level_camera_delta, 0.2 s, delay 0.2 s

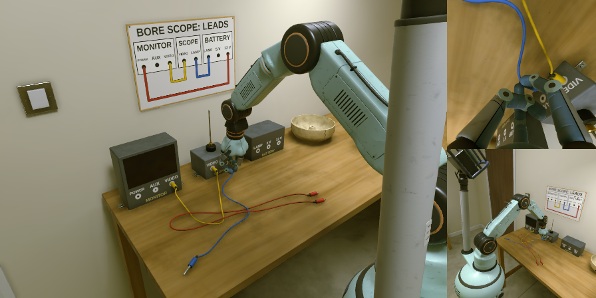R 19 570 954, -5 99 16, -59 -16 79, 13, tips 0 28 101, 10 1 144, -6 -1 142. Base. Camera 629, -1 45 89, 100 3 0

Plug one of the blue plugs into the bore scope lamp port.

R512500509501500501497t500500500i488499495m515497490
